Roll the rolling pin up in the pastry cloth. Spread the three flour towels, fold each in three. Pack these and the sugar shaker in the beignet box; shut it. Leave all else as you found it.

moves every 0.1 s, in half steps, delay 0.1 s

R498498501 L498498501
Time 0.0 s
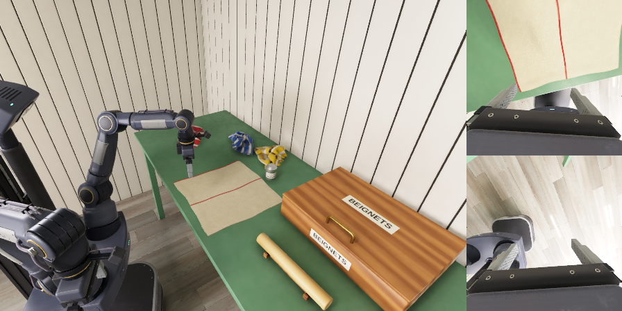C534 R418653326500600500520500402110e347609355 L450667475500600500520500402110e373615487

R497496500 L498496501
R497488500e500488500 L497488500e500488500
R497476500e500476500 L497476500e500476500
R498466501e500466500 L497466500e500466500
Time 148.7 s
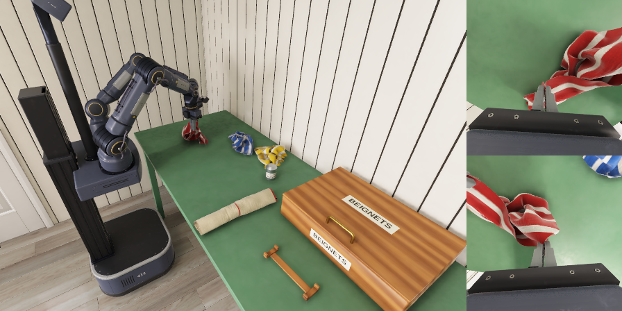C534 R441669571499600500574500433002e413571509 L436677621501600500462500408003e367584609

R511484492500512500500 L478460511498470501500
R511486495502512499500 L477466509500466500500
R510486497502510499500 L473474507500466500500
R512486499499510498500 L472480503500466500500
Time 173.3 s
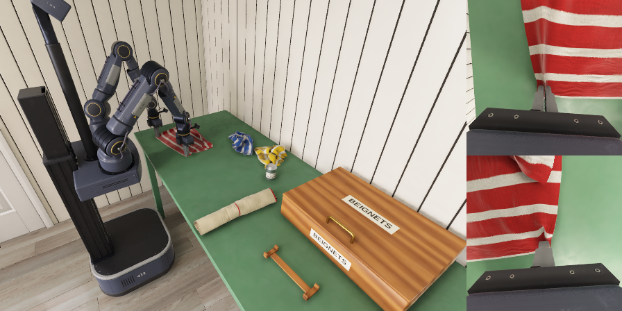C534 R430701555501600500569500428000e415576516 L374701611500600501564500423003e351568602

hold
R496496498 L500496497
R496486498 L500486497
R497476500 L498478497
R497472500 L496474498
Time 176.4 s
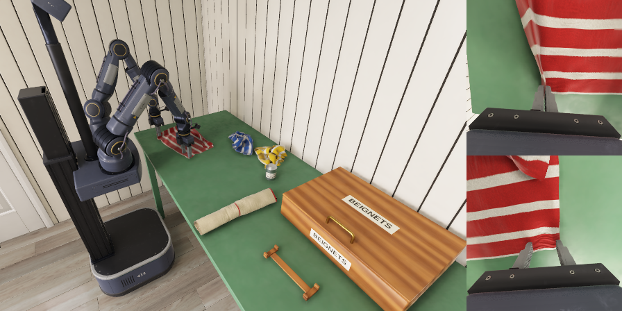C534 R430700554500600500569500428047e416575515 L378696606500600500564500423003e349565597

hold
R499504498500500500497
hold
hold
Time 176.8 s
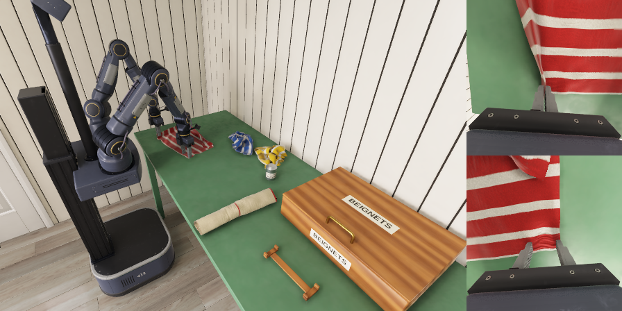C534 R430701554500600500570500428046e416575515 L378696606500600500564500423003e349565597

hold
R499504498500500500497
hold
R499504498500500500497
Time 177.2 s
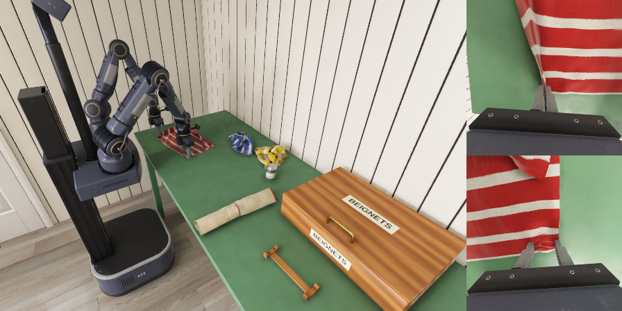C534 R430701554500600500570500428042e416575515 L378696606500600500564500423003e349565598

hold
R497504500500500500496
hold
hold
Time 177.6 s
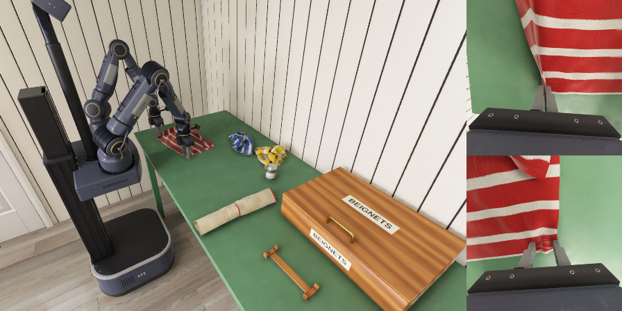C534 R430701554500600500570500428036e416575515 L378696606500600500564500423003e349565597

R497504500500500500497
hold
hold
hold
R497504500500500500497
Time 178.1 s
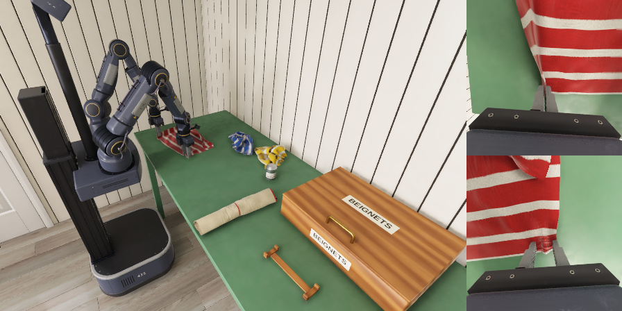C534 R430701554500600500570500428033e416575515 L378696606500600500564500423003e349565597

hold
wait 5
R499504498500502500495
R497504500
R497504500500500500500
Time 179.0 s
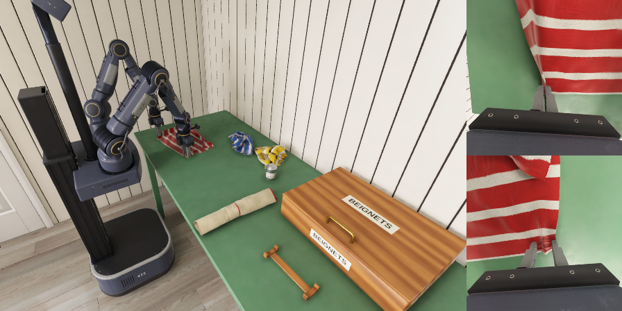C534 R430701554500600500569500428030e416575515 L378696606500600500564500423003e349565597

hold
hold
hold
R498504497500500500495
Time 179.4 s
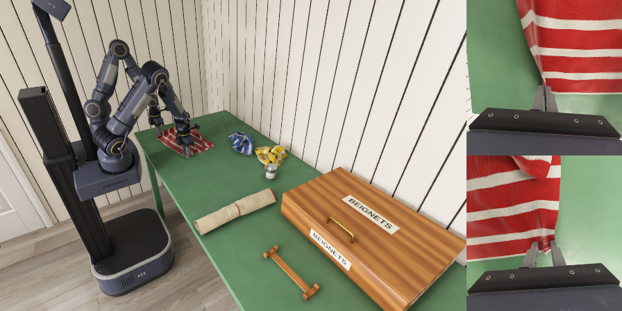C534 R430701554500600500570500428025e416575516 L378696606500600500564500423003e349565597

hold
hold
hold
R499504498500500500494
hold
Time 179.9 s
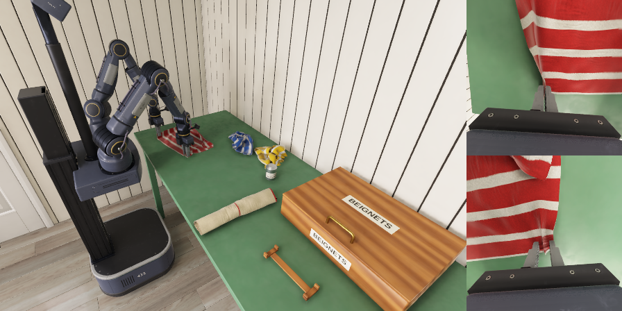C534 R430701554500600500570500428015e416575516 L378696606500600500564500423003e349565597

R497504500
hold
R497504500500500500496
hold
R498504497500502500497
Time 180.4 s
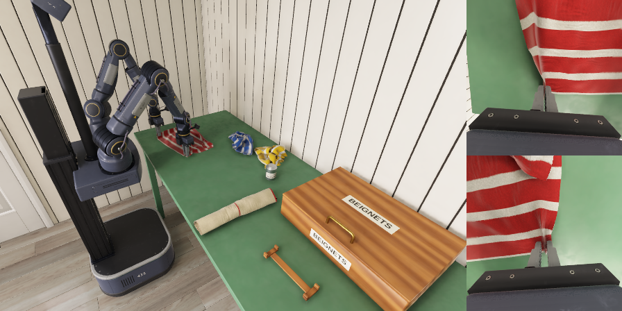C534 R430701554500600500570500428011e415575516 L378696606500600500564500423003e349565597

hold
R498504497500500500497
R496504498
hold
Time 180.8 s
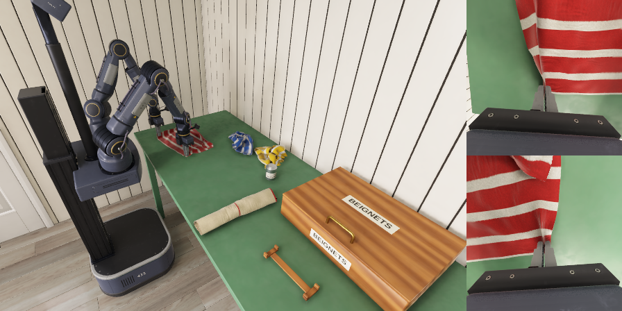C534 R430701554501600500570500428003e415575516 L378696606500600500564500423003e349565597

R497504500
R497504500498500501497
hold
hold
R497504500501500502504
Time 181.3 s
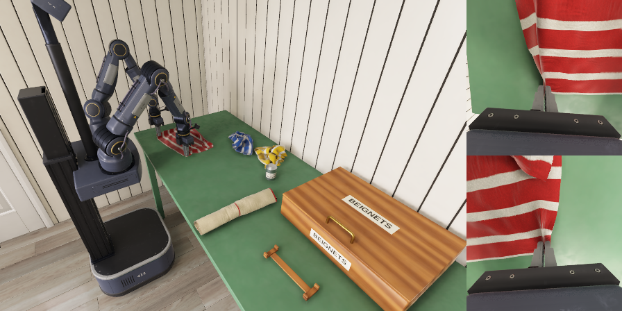C534 R430701554500600499570499428003e415575516 L378696606500600500564500423003e349565597

hold
hold
hold
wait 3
R497486502500502500500 L502486506
